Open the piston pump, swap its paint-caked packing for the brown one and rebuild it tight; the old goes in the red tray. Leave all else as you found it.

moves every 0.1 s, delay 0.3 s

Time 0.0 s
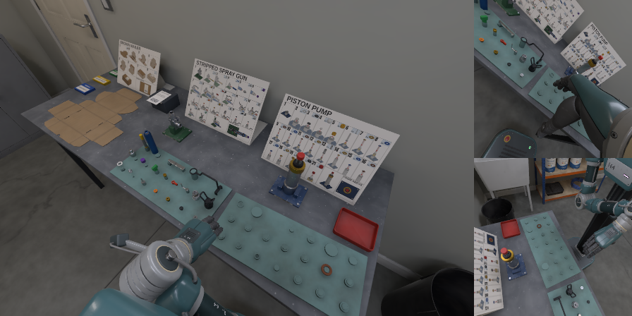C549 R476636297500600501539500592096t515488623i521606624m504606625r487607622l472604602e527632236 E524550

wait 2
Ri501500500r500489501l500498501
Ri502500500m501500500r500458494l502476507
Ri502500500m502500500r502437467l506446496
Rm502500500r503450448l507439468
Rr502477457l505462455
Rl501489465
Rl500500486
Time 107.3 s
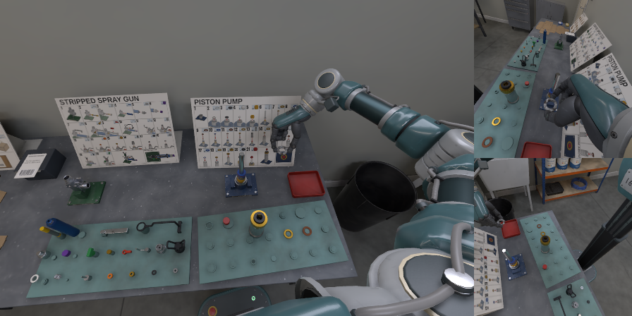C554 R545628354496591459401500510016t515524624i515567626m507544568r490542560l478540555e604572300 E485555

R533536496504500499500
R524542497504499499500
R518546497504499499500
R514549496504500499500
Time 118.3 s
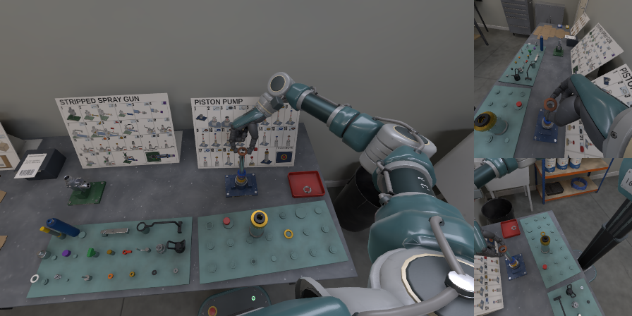C554 R505630355495587450401500510016t515524625i515567625m506544569r490541561l478540555e581582314 E485555

R499502498
R499505498
R499507498
R499507498t499506498m500500499
R499507498
R499508498
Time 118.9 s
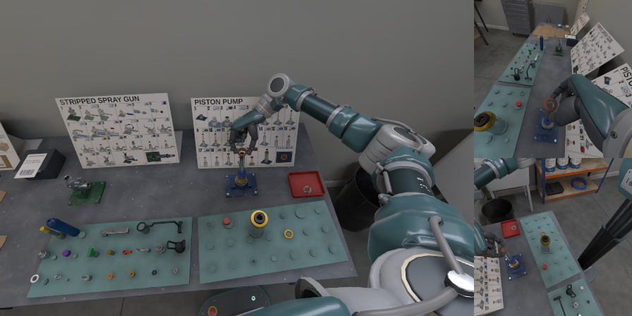C554 R505632355495587450401500510016t515524625i515567625m506544569r490541561l478540555e581583314 E485555

R500509498
R500511499
R499518499
R499526498
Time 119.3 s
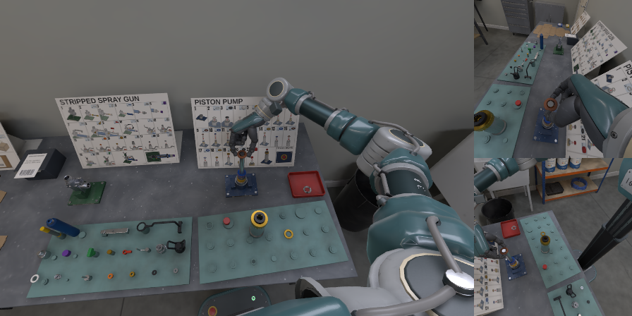C554 R505636355495587450401500510016t514524624i515567625m506544568r490541561l478540555e580584314 E485555

R500532498
R499533498
R499532498t501506499e488511500
R500530498e487509501
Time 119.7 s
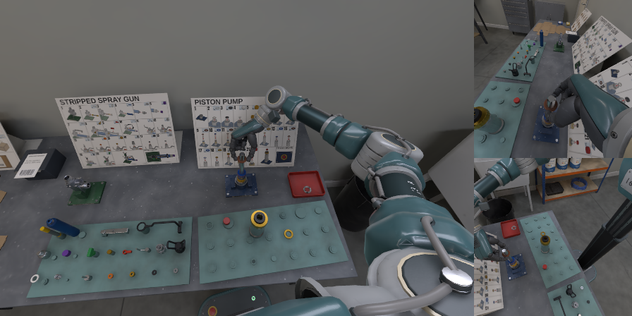C554 R505646355495587450401500510016t514524624i515567625m506544568r490541561l478540555e577588313 E485555

R500522498e490507500
R499514498
R500507499
R500504499
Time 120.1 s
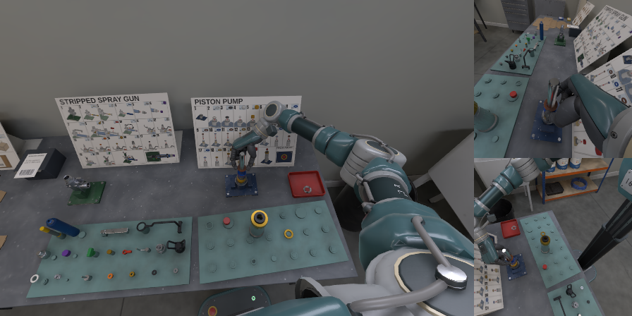C554 R505659355495586450401500510016t514524624i515567625m506544568r490541561l478540555e572593313 E485555

R499502498
R499501498
hold
hold
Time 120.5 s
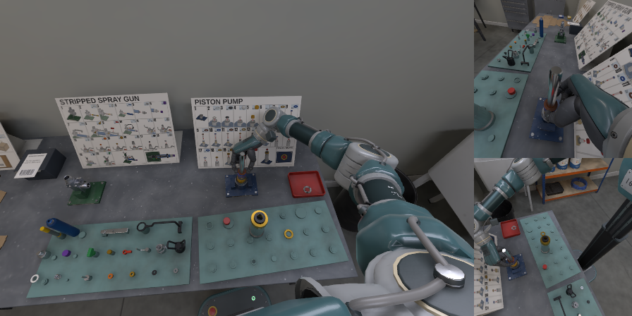C554 R505661355495587450401500511016t514524624i515567625m506544568r490541561l478540555e571594313 E485555

hold
Rt501503500i501497500
Rt500501500i500499500
Rt500499500i500501500
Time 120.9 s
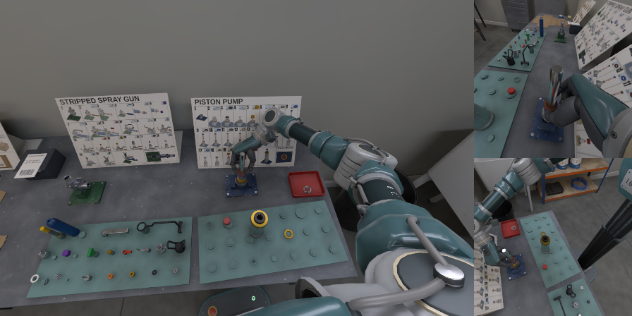C554 R505662355495587450401500511016t514524624i515567625m506544568r490541561l478540555e571594313 E485555

Rt500498500i500501500
Rt500497500i500502500
Rt500497500i500503500
Rt501495500i500506500m500500502r500500502l500500501
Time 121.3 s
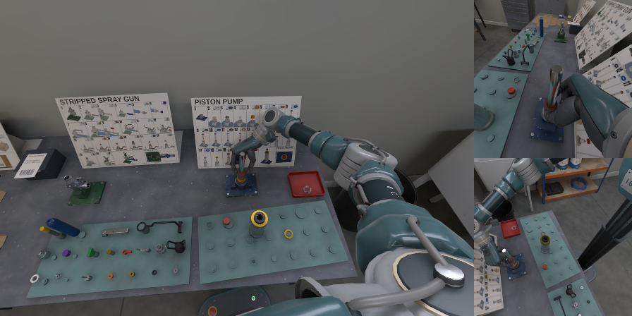C554 R505662355495587450401500511018t514523624i515569626m506544568r490541561l478540555e571594313 E485555

Rt501497500r500499503l500499502
Rm500501503l501499503
Rm500500504r500500502
R499492499m500500504r500500502l500500502
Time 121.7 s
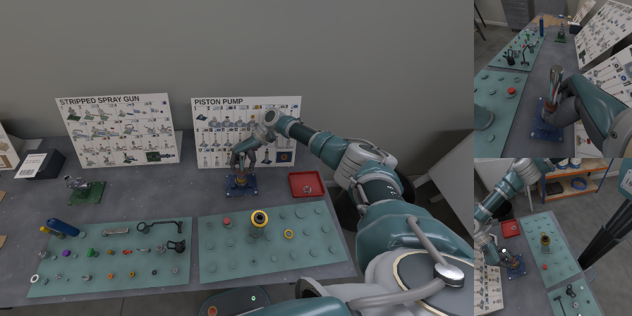C554 R505662355495587450401500511026t515519624i515575626m506544570r490540563l478540557e571594313 E485555

R499479499m500500502l500500501
R499465499m500500501
R500454499m500500501r500500501
R499448499
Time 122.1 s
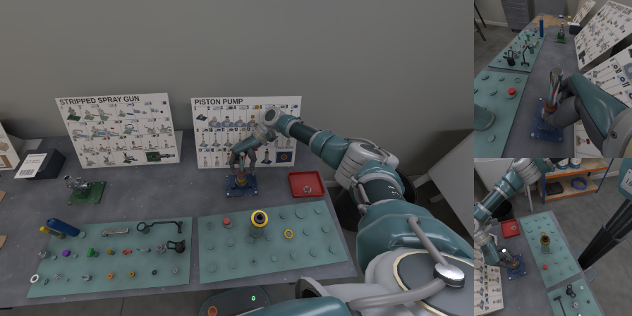C554 R505658355495587450401500510026t515518624i515575626m506544573r490540565l478539559e573592312 E485555

R499446499e514478505
R504454492e519480499
R515467479e529485489
R526482467e537490478
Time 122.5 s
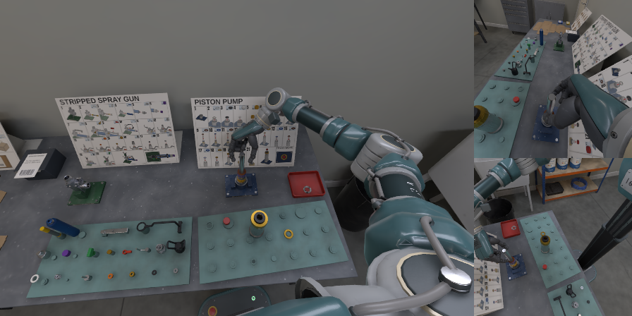C554 R505637355495587451401500510026t515518624i515575626m506543574r490540566l478539559e580584314 E485555

R532494460e540490472
R533500458
R532502457
R532505458
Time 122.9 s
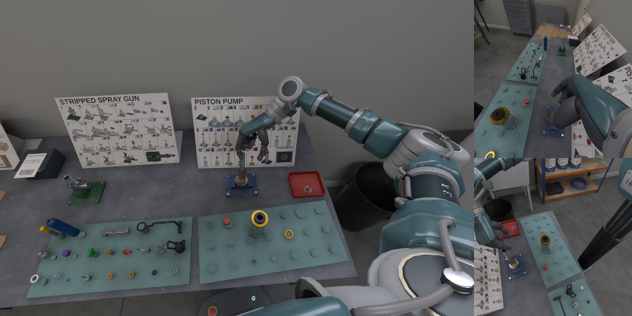C554 R515628343495587451401501511026t515518624i515575626m506543574r490540566l478539559e596578305 E485555

R532509459
R531516461
R528525463
R524534468
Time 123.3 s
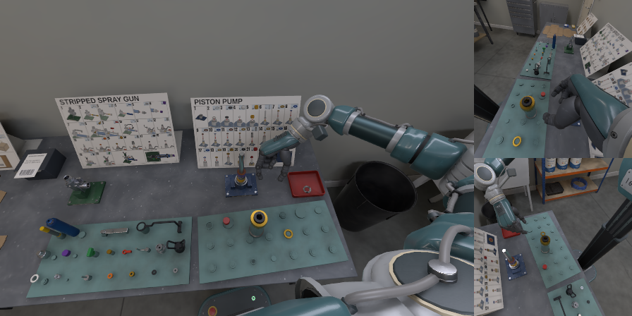C554 R529630326495587451401500511026t515518624i515575626m506543574r490540566l478539559e610571291 E485555

R519541474
R515546480
R512549484
R510549486e494517502
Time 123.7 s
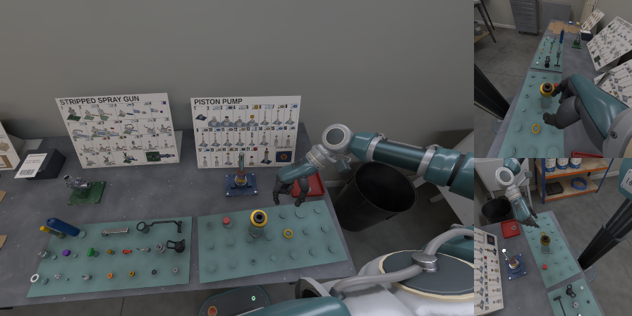C554 R540644313495587450401500511026t515518624i515575626m506543574r490540566l478539559e616568283 E485555

R508547488
R506541491
R504534492
R502526496
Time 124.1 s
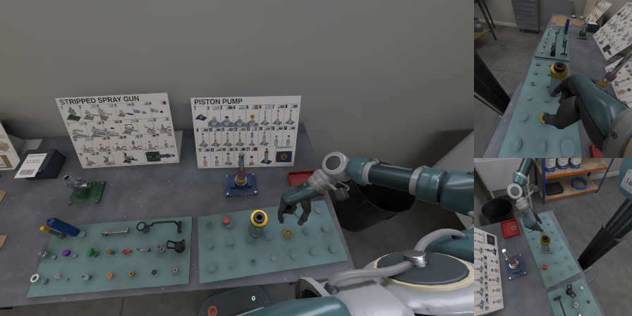C554 R545668307495586450401500511026t515518624i515575626m506543574r490540566l478539559e614575283 E485555

R500520498
R500514499
R500508499
R499504499
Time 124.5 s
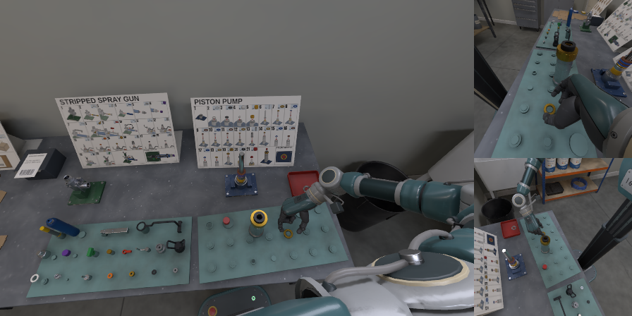C554 R546678305494586450401500511026t515518624i515575626m506543574r490540566l478539559e611583283 E485555

hold
R499501499
R500500499500499500500
hold
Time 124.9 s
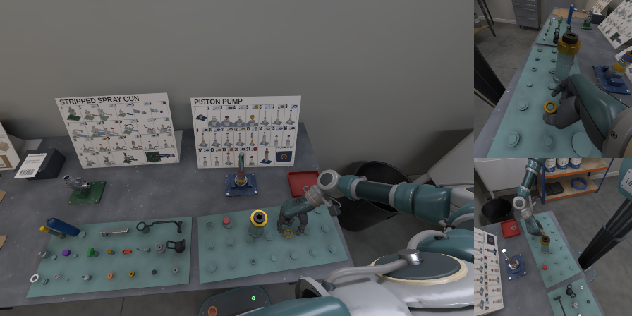C554 R546680305495587450401500511026t515518624i515575626m506543574r490540566l478539559e610584283 E485555

R499499499
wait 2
R499503499
R499507499
R499508499
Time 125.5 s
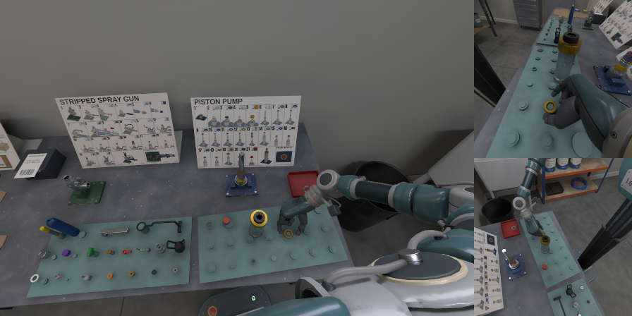C554 R546681305495586450400500510026t515518624i515575626m506543574r490540566l478539559e610585283 E485555

R499507499
R499505499
hold
hold
